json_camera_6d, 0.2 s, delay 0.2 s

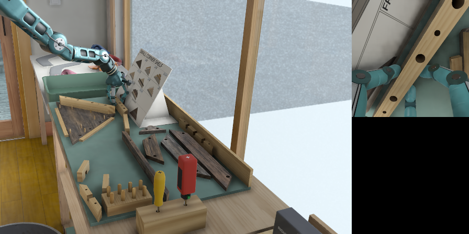R -301 -77 1889, -4 92 39, -91 12 -39, 31, tips 0 -26 152, 20 11 151, -20 12 151. Base. Camera 725, 4 -92 -39
{"arm": {"position": [-0.301, -0.077, 1.889], "rotation": [0.404, 0.373, -0.835, -0.914, 0.125, -0.387], "gripper": 0.031, "thumb": [0.000, -0.026, 0.152], "index": [0.020, 0.011, 0.151], "middle": [-0.020, 0.012, 0.151]}, "base": [0.000, 0.000, 0.000]}

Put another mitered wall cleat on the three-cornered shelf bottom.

{"arm": {"position": [-0.290, -0.115, 1.855], "rotation": [0.355, 0.387, -0.851, -0.934, 0.102, -0.343], "gripper": 0.016, "thumb": [0.000, -0.017, 0.149], "index": [0.014, 0.005, 0.148], "middle": [-0.015, 0.007, 0.149]}, "base": [0.000, 0.000, 0.000]}
